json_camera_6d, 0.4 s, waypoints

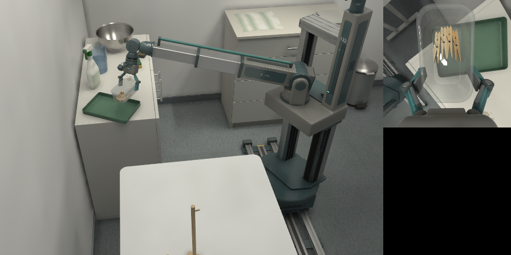R -340 -214 2225, -17 93 32, -90 -28 34, 89. Base. Camera 1388, 0 -77 -64
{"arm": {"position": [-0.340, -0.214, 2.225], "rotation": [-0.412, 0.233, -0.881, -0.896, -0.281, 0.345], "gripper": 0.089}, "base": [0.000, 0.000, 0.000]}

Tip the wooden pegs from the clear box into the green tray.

{"arm": {"position": [-0.373, -0.244, 2.260], "rotation": [-0.293, 0.350, -0.890, -0.952, -0.197, 0.235], "gripper": 0.084}, "base": [0.000, 0.000, 0.000]}
